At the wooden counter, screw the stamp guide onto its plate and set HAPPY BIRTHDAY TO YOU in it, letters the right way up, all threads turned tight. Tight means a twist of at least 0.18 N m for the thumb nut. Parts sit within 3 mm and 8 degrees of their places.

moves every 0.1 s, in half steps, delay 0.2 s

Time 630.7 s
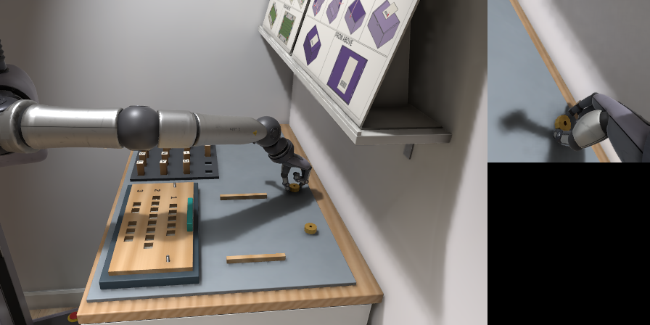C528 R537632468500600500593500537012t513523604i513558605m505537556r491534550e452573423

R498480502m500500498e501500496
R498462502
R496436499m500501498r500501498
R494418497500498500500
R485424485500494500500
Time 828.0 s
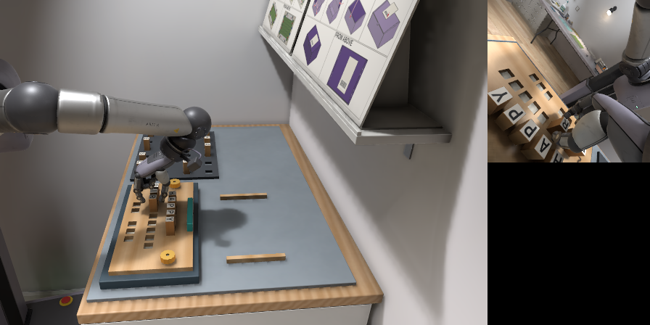C528 R452620431497600501401497485017t513519604i513559606m506536559r491534554e415557403

R498490502
R498476502t499500500
R498466502
R500466502
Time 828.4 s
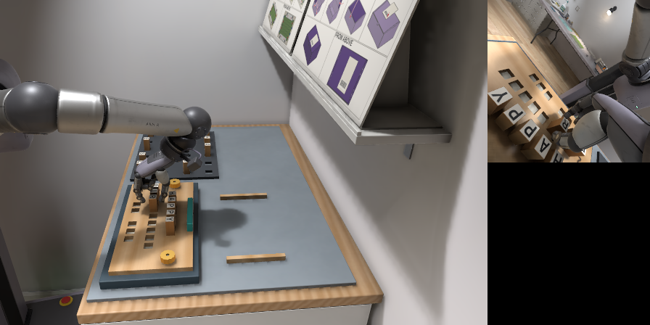C528 R452618431497600501401497485017t513519604i513559606m506536562r491534555e415557403

R500474510500504500500
R503484525500510500500
R507492548500520500500
R513498572500530500500
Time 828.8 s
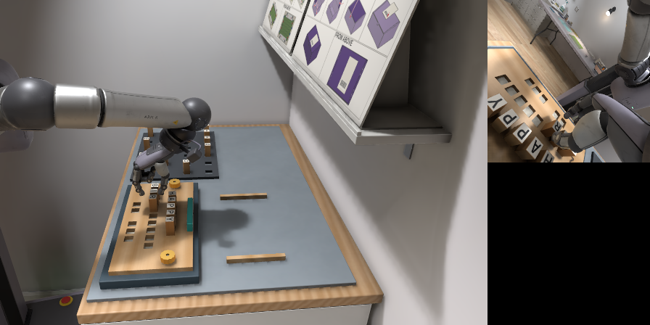C528 R453614432497600501401497486017t512519604i513559606m506536562r491534555e415555403

R515498591500536500500
R517500603500542500500
R518498607498544500500
R518498609498546500500
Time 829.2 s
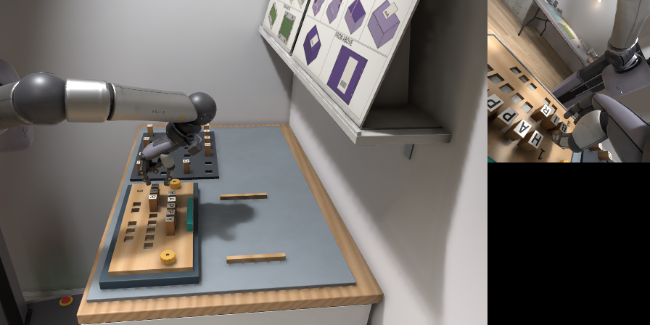C528 R455614444497600501400497504017t512519604i513559606m506536562r491534555e419554411

R520498610500546500500
R520500610500546500500
R520498610500546500500
R517498611500544498500e517510550
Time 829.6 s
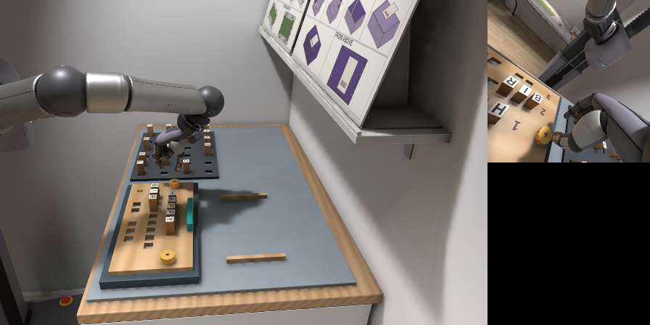C528 R459614463497600501405497530017t512519604i513559606m506536562r491534555e424555421

R517498611500544498500
R518500609500544498500
R518498609500546500500
R518498609500546500500
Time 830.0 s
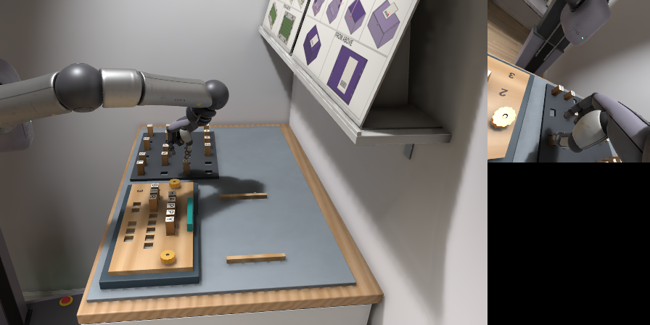C528 R462614482498600501416498554017t512519604i513559606m506536562r491534555e426556431

R518498609500546498500
R518498609498546498500
R518498609498546498500
R518498609500544498500
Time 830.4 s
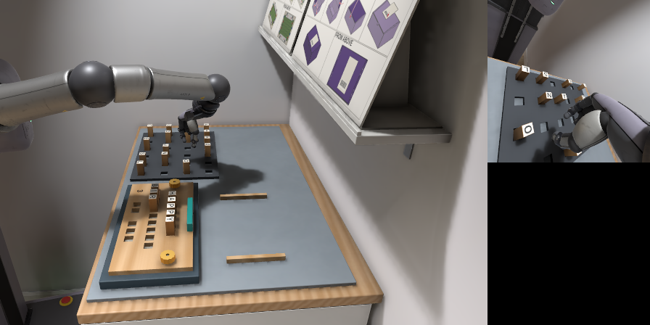C528 R466614500498600501434498575017t512519604i513559606m506536562r491534555e428557441

R520498610500544498500
R520498610500544498500
R518498607498544498500
R515498601500542498500
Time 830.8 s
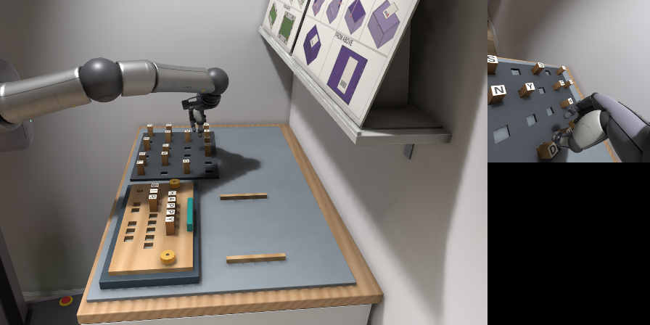C528 R470614521499600500459499591017t512519604i513559606m506536562r491534555e427559454

R512500584500536498500
R509498561500526498500
R505504538500516498500
R502510519
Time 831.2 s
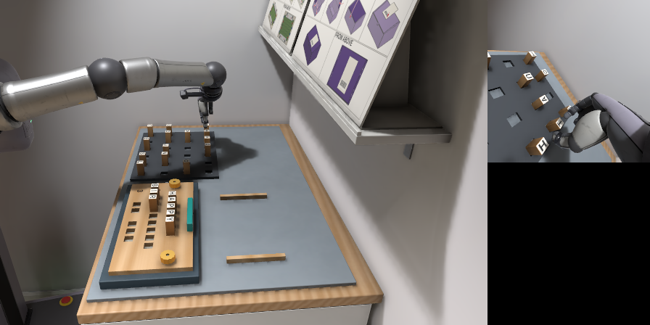C528 R473614535499600500478500598017t512519604i513559606m506536562r491534555e424563466

R499528506
R498546500
R498554500
R498546500
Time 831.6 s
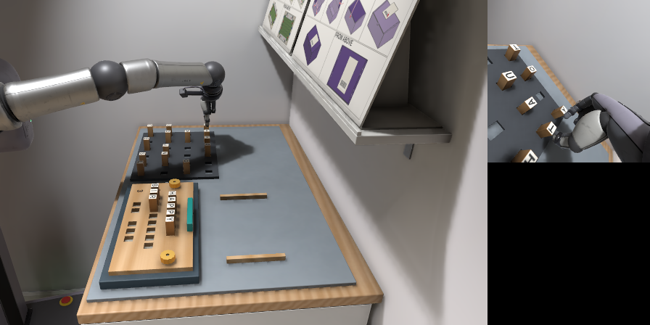C528 R473618539500600500483500599017t512519604i513559606m506536562r491534555e424565468

R498530500
R498514500
hold
hold
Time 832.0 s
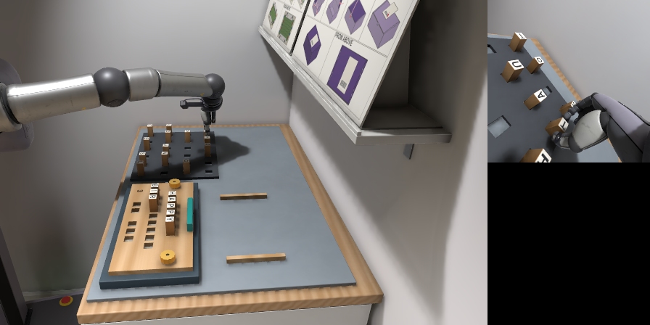C528 R473624539500600500483500599017t512519604i513559606m506536562r491534555e425568469

hold
hold
R498498502500498500500t500505500i500494500
R498498502500496500500
Rt500505500i500494500
